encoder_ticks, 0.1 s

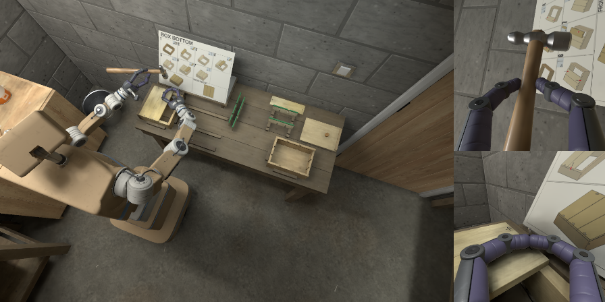R joints 51 7 -58 26 -12 41 126, 623 -43 82, 59 81 -3, 81 -59 0, 0, tips 0 -6 130, 0 6 130. L joints 24 -2 -27 86 -4 -2 14, 592 11 259, 82 -51 25, 18 -18 -97, 15, tips 0 15 145, 0 -17 147. Torso joints 512. Base. Camera -14 -662 1385, 29 12 -95, 35 -94 -1
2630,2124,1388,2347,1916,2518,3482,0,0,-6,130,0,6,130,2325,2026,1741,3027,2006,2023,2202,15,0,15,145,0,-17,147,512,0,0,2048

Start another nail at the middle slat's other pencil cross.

2630,2125,1388,2346,1915,2519,3482,0,0,-4,128,0,0,127,2326,2025,1740,3021,2007,2035,2199,1,0,-11,131,0,22,123,512,0,0,2048
